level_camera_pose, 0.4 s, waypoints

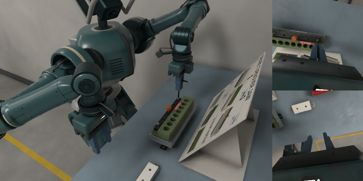R -123 427 390, -1 100 0, -54 0 -84, 38. L 144 445 687, -1 100 2, 60 -1 80, 5. Base. Camera 586, -4 55 83, 100 6 0
R469607347499600500446500416038 L536611422499600502560499580005 B500500500

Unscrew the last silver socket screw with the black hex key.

L536609422500600502581499558000
